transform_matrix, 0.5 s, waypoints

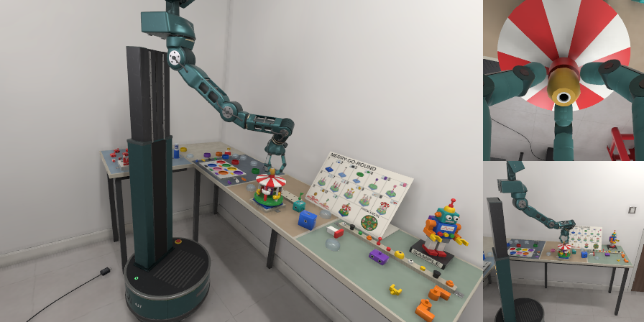R 564 89 986, 0 0 -100, 67 -74 0, 36, tips 0 -27 152, 23 13 152, -23 13 152. Base. Camera 834 -993 1391, -36 88 -32, 91 40 9
matrix: 0.741 0.672 -0.001 0.564 0.672 -0.741 -0.004 0.089 -0.003 0.002 -1.000 0.986; gripper: 0.036; thumb: 0.000 -0.027 0.152; index: 0.023 0.013 0.152; middle: -0.023 0.013 0.152
base: 0.000 0.000 0.000

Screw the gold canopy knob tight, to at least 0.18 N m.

matrix: 0.753 0.658 -0.001 0.564 0.658 -0.753 -0.004 0.089 -0.004 0.002 -1.000 0.984; gripper: 0.029; thumb: 0.000 -0.022 0.152; index: 0.020 0.011 0.152; middle: -0.019 0.011 0.152
